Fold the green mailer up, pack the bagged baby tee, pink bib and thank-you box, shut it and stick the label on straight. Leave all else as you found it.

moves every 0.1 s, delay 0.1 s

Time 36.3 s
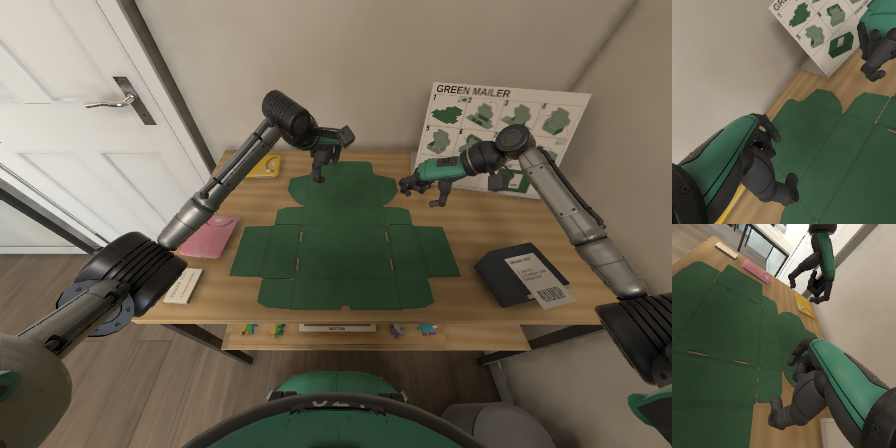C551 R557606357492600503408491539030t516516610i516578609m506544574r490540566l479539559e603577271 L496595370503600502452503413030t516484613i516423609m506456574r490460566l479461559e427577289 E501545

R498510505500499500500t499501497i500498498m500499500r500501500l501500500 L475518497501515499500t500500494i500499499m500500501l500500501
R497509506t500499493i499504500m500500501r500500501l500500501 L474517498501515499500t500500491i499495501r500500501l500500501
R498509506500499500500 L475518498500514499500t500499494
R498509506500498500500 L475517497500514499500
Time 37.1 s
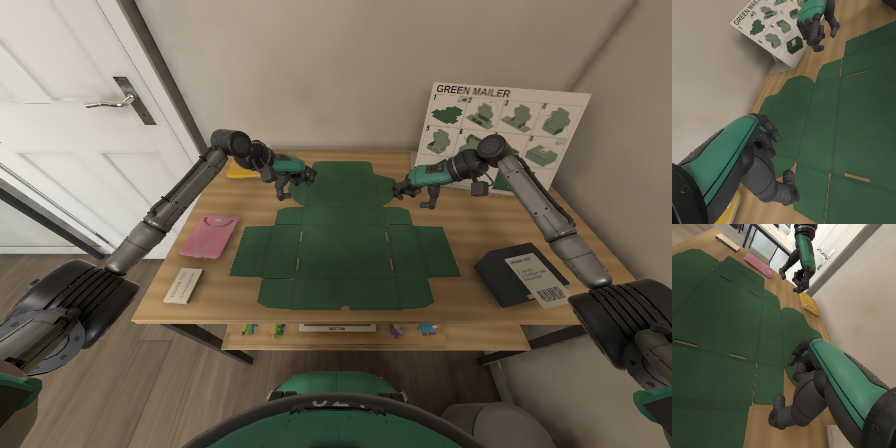C551 R555615362491600503407491536030t516516607i516578607m506544574r490540566l478539560e598578275 L474610367506600503419507442030t516484607i516422608m506456574r490460566l479461560e414579280 E501545

R498509506501499499500 L474517497501514500500
R498509506501499499500 L474517497500515500500
R498509506500499500500 L475517496500514499500
R499506504 L484511497501509499500
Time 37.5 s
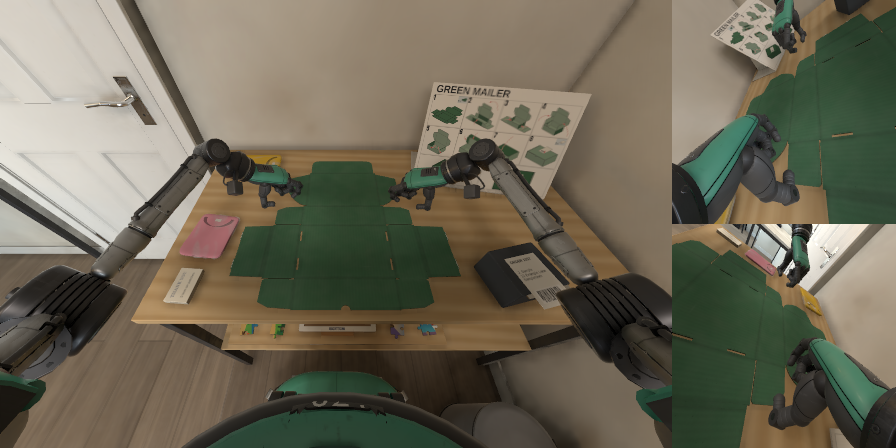C551 R554619365492600503406491534030t516516607i516578607m506544574r490540566l478539560e595578278 L463618366508600503408508461030t516484607i516422608m506456574r490460566l479461560e411578279 E501545

R499502501 L494504499
hold
hold
R506515501 L502514501
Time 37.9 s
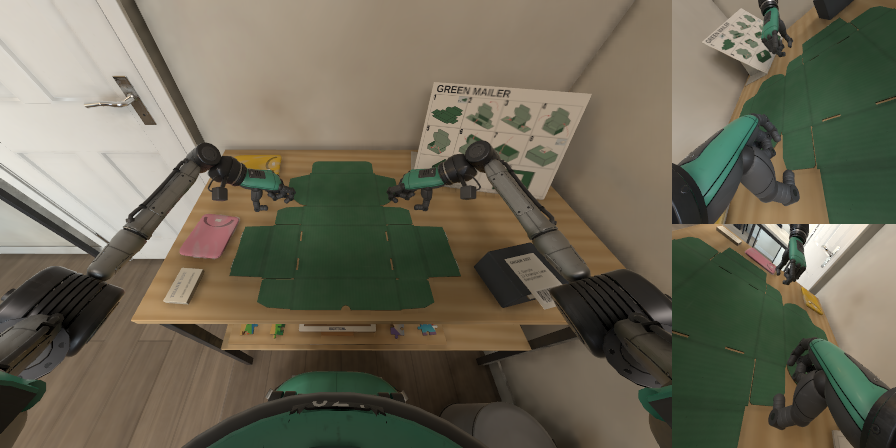C551 R554620366492600503406491534030t516516607i516578607m506544574r490540566l478539560e594578278 L460620366509600504407509466030t516484607i516422608m506456574r490460566l479461560e411578279 E501545

R510530502 L503527502
R508532501 L503530501
R503524501 L502522500500500501500
R500513499 L500512500
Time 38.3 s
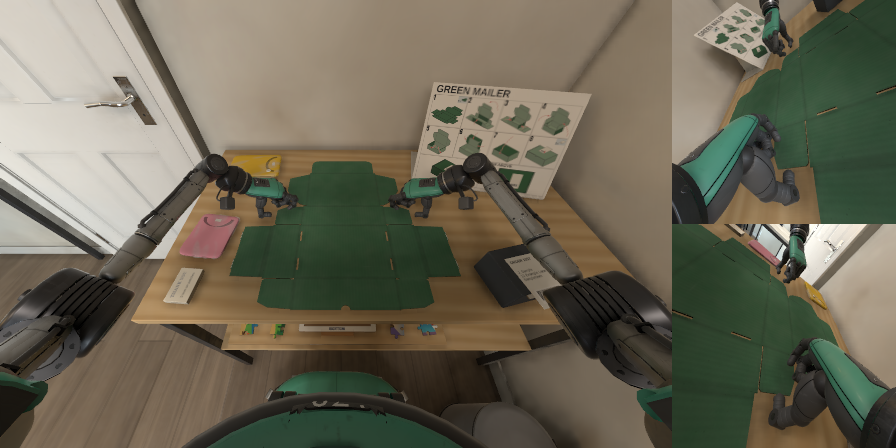C551 R557631366492600502406491534030t516516607i516578607m506544574r490540566l478539560e592580278 L461630366509600503407509465030t516484607i516422608m506456574r490460566l479461560e415581278 E501545

R500504499
hold
R500504500 L500502500
hold
Rt501499501 L500504500t501501500
